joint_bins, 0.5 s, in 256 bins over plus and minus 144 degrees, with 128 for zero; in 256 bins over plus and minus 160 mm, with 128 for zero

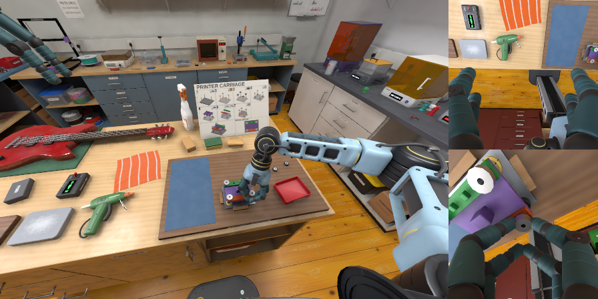R joints 78 54 -89 114 -83 84 5, 372 -153 953, -24 17 -96, -58 -81 0, 14, tips 19 -15 131, 19 16 131, -19 6 127, -19 -6 127. L joints 154 29 -139 59 -42 111 -75, 476 304 1351, 0 0 -100, 0 -100 0, 112, tips 19 66 131, 19 -66 131, -19 -66 131, -19 66 131. Torso joints 745. Base. Head -10 45. Camera 135 -13 1447, 69 -12 -71, -17 -98 0

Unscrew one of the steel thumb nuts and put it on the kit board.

132 121 124 127 122 138 82 1 128 128 128 128 128 128 128 128 128 128 128 128 128 128 128 128 128 128 128 255 128 128 128 128 128 128 128 128 128 128 128 128 128 128 128 128 128 128
